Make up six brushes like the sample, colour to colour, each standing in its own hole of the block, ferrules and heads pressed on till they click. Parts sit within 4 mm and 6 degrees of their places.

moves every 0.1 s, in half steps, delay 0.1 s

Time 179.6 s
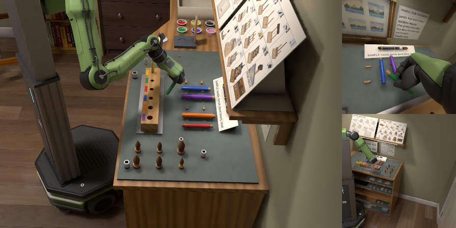C545 R515756576516593532585504447009t516534625i524559625m507558625r490543556e437713518

R482492522530478485500
R484490523529476487500
R486488521529474489500m499492497
R488488519529474493500
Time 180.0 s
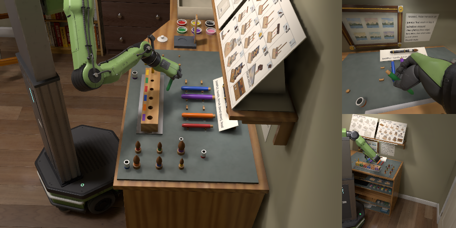C545 R512754582518583553593504463009t516534625i524559625m507558625r490543556e435703507

R488486519531474495500
R490486519530474497500
R490484517528472499500
R491484515528472499500
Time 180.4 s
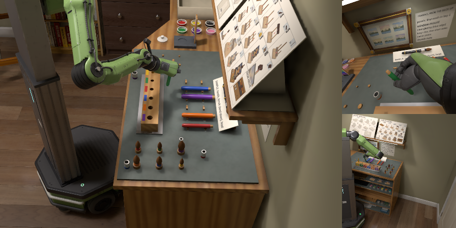C545 R509751586510570570598506480009t516534625i524559625m507558626r490543556e438695501

R491482513528472501500
R489480511530472501500
R485480507530472501500
R482480502530474501500
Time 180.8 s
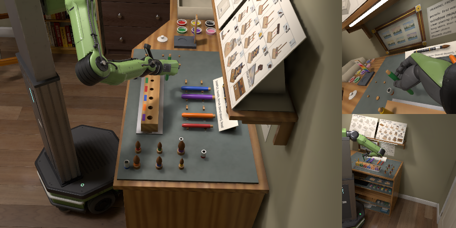C545 R506746589492552585600508504009t516534625i524559625m507558626r490543556e443686497

R476478498530474501500
R467480491530474501500
R457486482532476501500
R444500471532482499500
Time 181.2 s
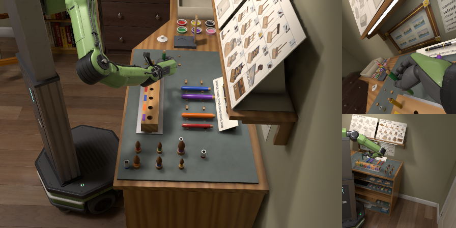C545 R499741587476532592597505523009t516534625i524559625m507558626r490543556e443685497

R437510466530490499500
R452516473522500500500
R475518486510506499500
R492516497502506500500t501518494
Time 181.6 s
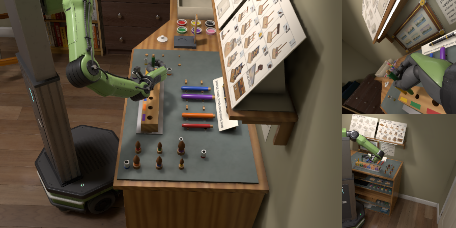C545 R489744582475518595597500526009t516534625i524559625m507558626r490543556e433691498

R500510500500504500500
hold
hold
R500500502500500500500
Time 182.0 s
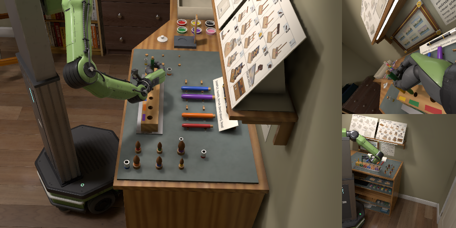C545 R489745582477518596597500524009t515534625i524559625m507558626r490543556e432692499

R500500502
hold
R500504500496500500500
R498508500494502497500
R498510500494502497500
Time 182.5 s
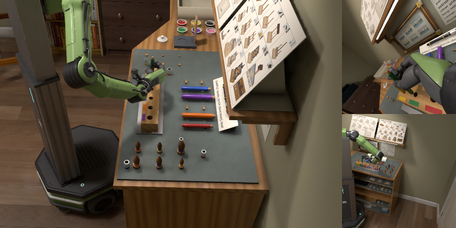C545 R489745582477519596597500523009t515534625i524559625m507558626r490543556e432692499

R498512500496504498500
R498514500496506498500
R498516502498508500500
R498514502500508500500
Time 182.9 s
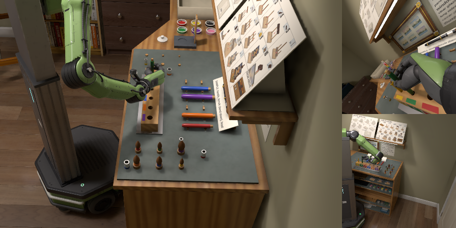C545 R489749582481523596598499520009t515534625i524559625m507558626r490543556e429694499

R500512500500506500500
hold
R500502500
hold
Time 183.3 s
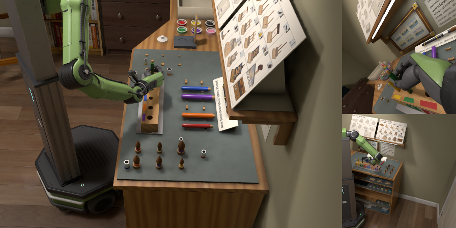C545 R489751582484523596599499516009t515534625i524559625m507558626r490543556e427696500

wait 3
R498502500
hold
hold
R500500500
hold
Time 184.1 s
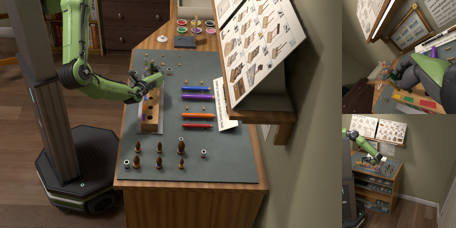C545 R489751582484523596599499516009t515534625i524559625m507558626r490543556e427696500

R500502500
R500510500500506500500
R498522500500510500500
R496532500500514502500
R496534500500516502500
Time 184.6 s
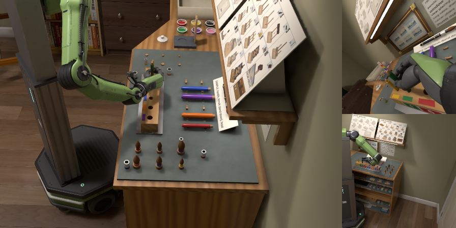C545 R489754582489523597599499511009t515534625i524559625m507558626r490543556e423699503

R498528500500512500500
R498518500500508500500
R500510500
R500504500
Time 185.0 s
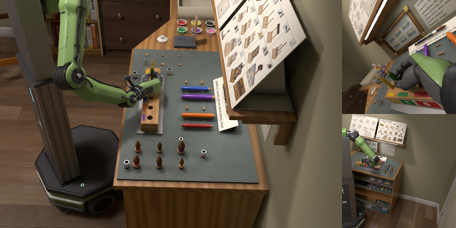C545 R488759582497522597600500503009t515534625i524558625m507558626r490543556e419703506

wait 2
Rt501509497i499495498m499496498
Rt501500500i500499500m500499500
R500500498t500499500i500502500m500501500
R500498496500498500500t500498500i500503500m500503500
R504486478502490502500t500497500i500504500m500504500
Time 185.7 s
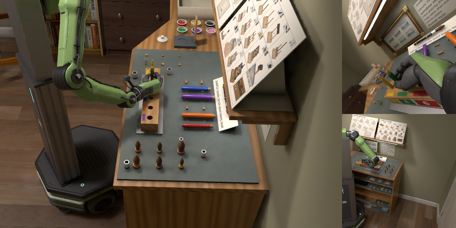C545 R489759581497522597600500503013t515532625i524560626m507559626r490543556e420703506

R516478459504484504500t500501500i500499500m500500499
R547486448495488508500t500493500i500507500m500508500r500498504
R577500449487498509500r500499505
R590516456479512510500r500499505
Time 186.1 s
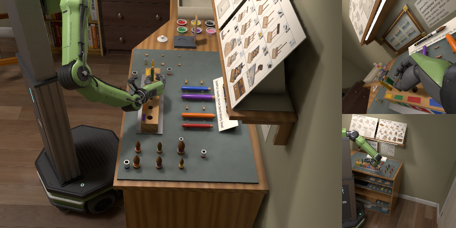C545 R495756573488524596599504511022t515528625i524565626m507565626r490542558e431696501

R588528464475522510500r500499505
R577532471473528510500r500499505
R571530474475530510500r500499504
R567524476473530510500
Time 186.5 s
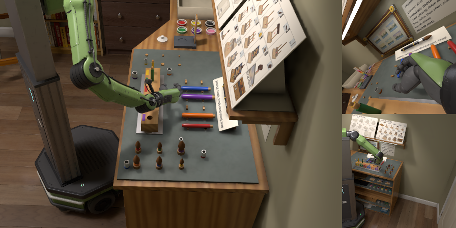C545 R511761565498538593599511498029t515524625i524569626m507569626r490541564e437694501

R562518478473528508500
R558512479473528508500
R554508479473530506500t500501500
R550504477473530506500
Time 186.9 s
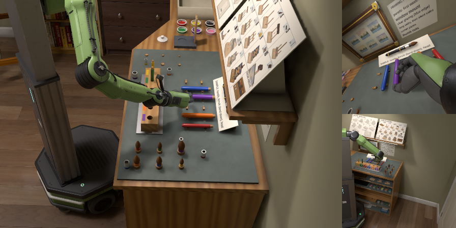C545 R524766559513554583596515475030t515524625i524569626m507569626r490541566e441694501

R545500474473530506500
R543494474474530504500
R539492473474530504500
R535488473474532504500
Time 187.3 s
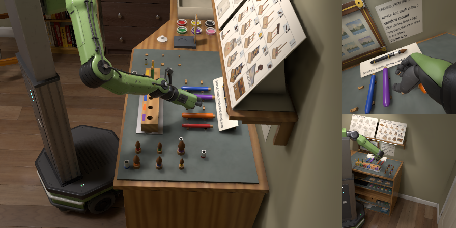C545 R536766552529571564586511449029t515525625i524569626m507569626r490541566e446694502

R531486471474532504500
R531486471476530502500
R529488469476530504500
R525490468475532506500
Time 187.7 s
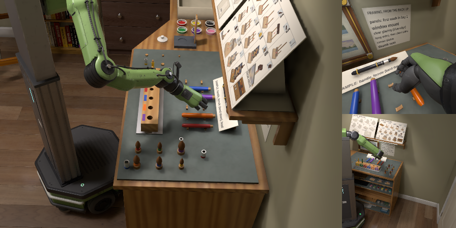C545 R542764546538581545574503433029t515525625i524569626m507569626r490541566e448696505

R523490468475532508500
R521492470477532512500
R519492472479530514500
R515492473480530516500
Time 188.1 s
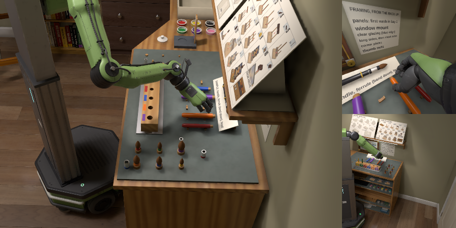C545 R547763538540590519554493416029t515525625i524569626m507569626r490541566e453703514

R513492473484530519500
R510494477486530523500
R506496478488530525500
R502500480489528527500
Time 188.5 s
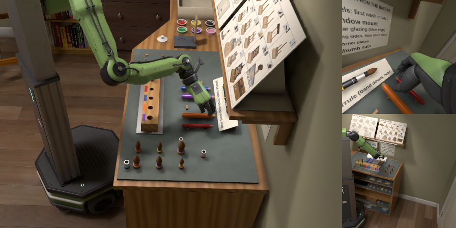C545 R549762532528596501537491407029t515525625i524569626m507569626r490541566e461708524

R496504478493528528500
R492506479495528528500
R490508479497526528500
R488512479497526530500
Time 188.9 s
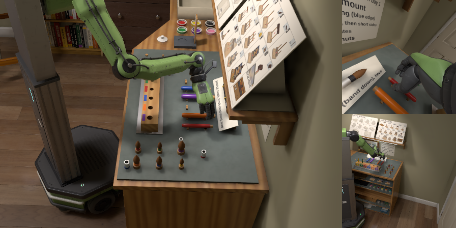C545 R547763528510599494521492403029t515525625i524569626m507569626r490541566e467709531

R484514478499524530500
R485514485502520524500
R489514489502516518500
R493512493503510510500
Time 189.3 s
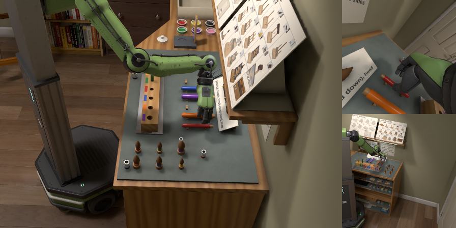C545 R544766524487599495504495400029t515525625i524569626m507569626r490541566e477706540

R494508497501506506500
hold
R498500500
hold
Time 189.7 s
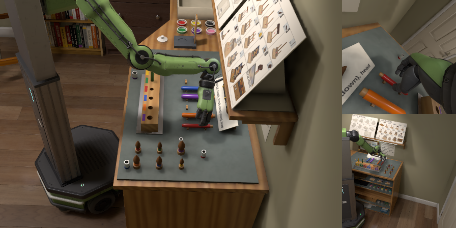C545 R543768524482598497500497400029t515525625i524569626m507569626r490541566e478706542

hold
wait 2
R500520500502500500500
R500540498504500498500t500502500i499499500m500498500
R500542500506500499500t500507498i499497499m500496498r500500499
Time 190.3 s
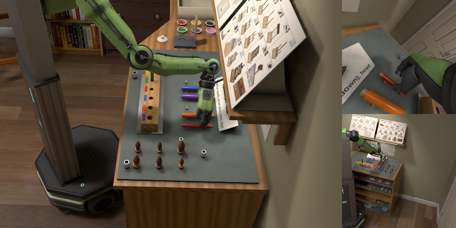C545 R542771523482598498500498400029t515525625i524569626m507569626r490541566e479706543

R500528500t500502500i500499500m500498500r500499500
R500514500i500499500m500499500
Rr500500501
hold
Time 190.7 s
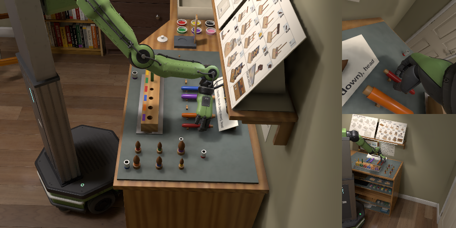C545 R543776523483599500500500400024t515528625i524567625m507567625r490540566e479706544

Rt500505500i500496500m500495500
Rt500506500i500495500
Rt500506500i500495500m500494500
Rt500501500i500495500m500494500
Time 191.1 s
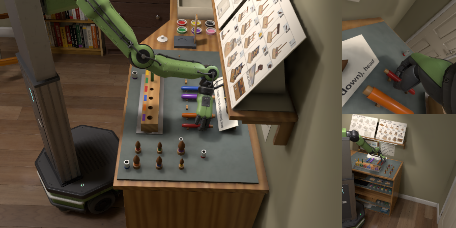C545 R543776523483599500500500400015t515532625i524562625m507562626r490540566e479706544

Ri500495500m500494500
Rt500505499i500499500m500498499
Rt501514496i499498498m499497497r500500498
Rt502520493i499495497m499494496r500500497
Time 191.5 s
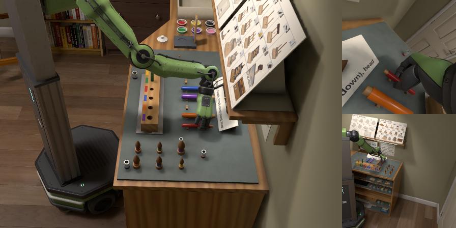C545 R543776523483599500500500400014t515531625i524560626m507559626r490540566e479706544

Rt502520493i499493497m499492496r500500497
Rt502518494i499492498m499491496r500500497
Rr500500497
Rr500500497
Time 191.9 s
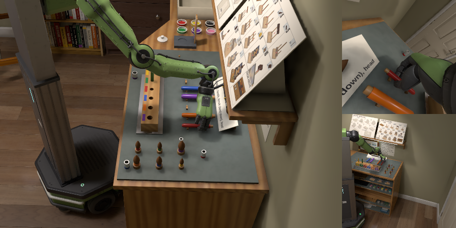C545 R543776523483599500500500400011t515534624i524561625m506560625r490540562e479706544

Rr500500497
hold
Rr500501497
hold
R500500498
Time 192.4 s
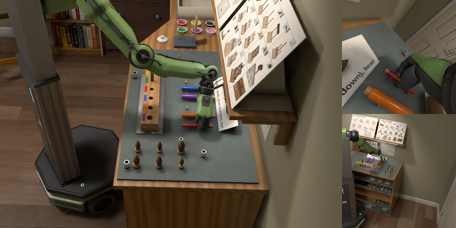C545 R543776523483599500500500400011t515534624i524561625m506560625r490541558e479706544

Rt501517494i499491497r500501499
hold
hold
R500474500498500502500
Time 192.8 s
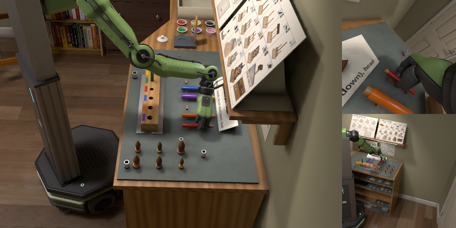C545 R543776523483599500500500400011t515534624i524560625m506560625r490542556e479706544

R500448502494498501500i498492497m500491496r500501499
R501440512492490495500
R496448522493480487500
R493458531494474481500
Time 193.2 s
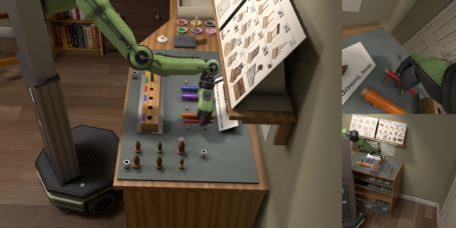C545 R543766525485599495505495400011t515534624i523560625m506560625r490543556e475707539

R493468533496470478500
R493476533500470476500
R493482533502470476500
R491484533504470476500
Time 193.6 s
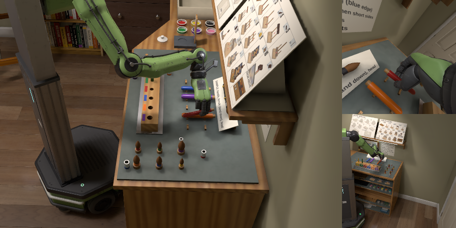C545 R542760531503600491525491404011t515534624i523560625m506560625r490543556e465709529

R491486531504468478500
R489488531506468478500
R489488529508468479500
R489488529510468479500
